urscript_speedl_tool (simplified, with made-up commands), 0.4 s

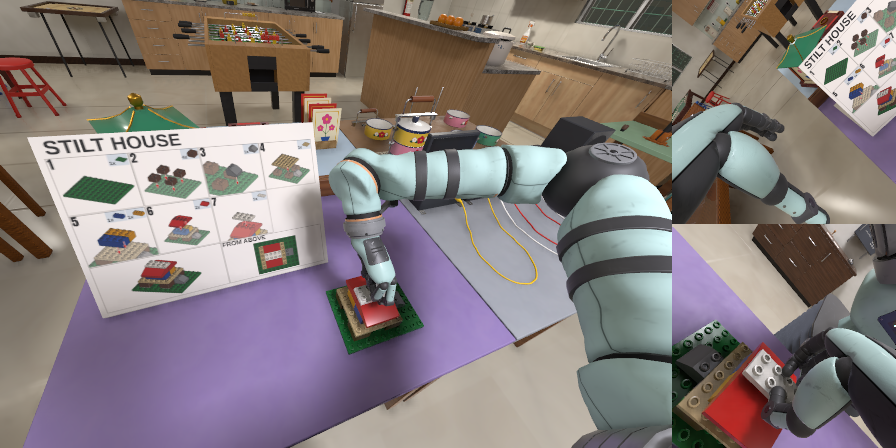R 103 384 231, 0 100 -2, 36 -2 -93, 6, tips 15 27 90, 15 53 91, 5 37 56. L -406 88 34, 0 100 0, 34 0 -94, 81, tips 13 10 103, 18 -89 104, 3 -90 105. Base. Head -21 29. Camera 1242, 7 69 72, 99 -10 0

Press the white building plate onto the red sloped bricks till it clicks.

right: speedl(in_tool([0.004, 0.001, 0.004, 0.00, 0.00, 0.00]), a=5)
right: rq_move(255)
right: set_thumb([-0.001, 0.002, -0.003])
right: set_index([0.000, 0.000, 0.000])
right: set_middle([0.000, 0.001, -0.006])
left: speedl(in_tool([-0.001, -0.001, 0.001, 0.00, 0.00, 0.00]), a=5)
left: rq_move(0)
left: set_thumb([0.000, 0.000, 0.000])
left: set_index([0.000, 0.000, 0.000])
left: set_middle([0.000, 0.000, 0.000])
set_base([0.000, 0.000, 0.000])
set_head([0.00, 0.00])
